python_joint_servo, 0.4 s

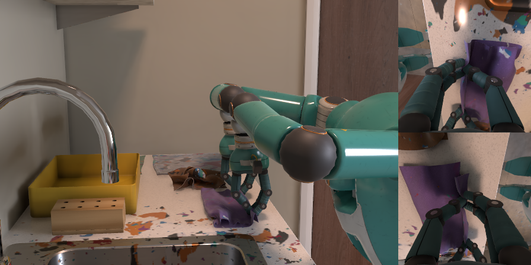R joints 114 54 -67 116 106 -95 -92, 398 -65 30, -9 1 -100, -100 -1 9, 0, tips 0 -6 146, 12 6 148, -12 5 147. L joints 111 57 -64 118 -76 96 87, 399 87 28, -7 -1 -100, 100 0 -7, 0, tips 0 5 147, 12 -7 148, -12 -6 147. Torso joints 393. Base. Camera 637 1159 412, -11 -98 -18, -99 11 -1
right.servo_j([1.992, 0.941, -1.170, 2.017, 1.843, -1.653, -1.605])
right.gripper.move(0.000)
right.move_thumb(0.000, -0.006, 0.146)
right.move_index(0.012, 0.006, 0.148)
right.move_middle(-0.012, 0.005, 0.147)
left.servo_j([1.938, 0.997, -1.120, 2.060, -1.319, 1.680, 1.521])
left.gripper.move(0.000)
left.move_thumb(0.000, 0.005, 0.147)
left.move_index(0.012, -0.007, 0.148)
left.move_middle(-0.012, -0.006, 0.147)
torso.move(0.393)
base.move(0.000, 0.000, 0.000)

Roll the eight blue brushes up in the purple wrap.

right.servo_j([1.980, 0.937, -1.181, 2.030, 1.804, -1.643, -1.598])
right.move_thumb(0.000, 0.010, 0.138)
right.move_index(0.012, -0.007, 0.142)
right.move_middle(-0.012, -0.007, 0.142)
left.servo_j([1.928, 0.996, -1.131, 2.074, -1.358, 1.669, 1.528])
left.move_thumb(0.000, -0.011, 0.139)
left.move_index(0.012, 0.006, 0.142)
left.move_middle(-0.012, 0.006, 0.142)
